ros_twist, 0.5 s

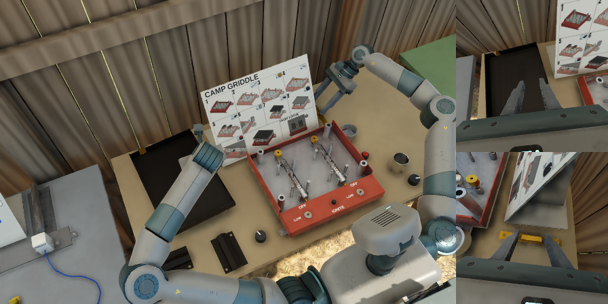R 729 -220 33, 0 59 -81, 100 0 1, 65. L 566 339 192, 58 0 -82, 1 -100 0, 38. Base. Camera -149 462 1239, 55 -18 -82, -37 -93 -5

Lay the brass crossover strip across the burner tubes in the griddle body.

right_twist: {linear: {x: 0.000, y: 0.000, z: -0.013}, angular: {x: 0.00, y: 0.00, z: 0.00}}
right_gripper: {position: 0.065}
left_twist: {linear: {x: 0.000, y: 0.000, z: 0.000}, angular: {x: 0.00, y: 0.00, z: 0.00}}
left_gripper: {position: 0.038}
cmd_vel: {linear: {x: 0.000, y: 0.000}, angular: {z: 0.000}}
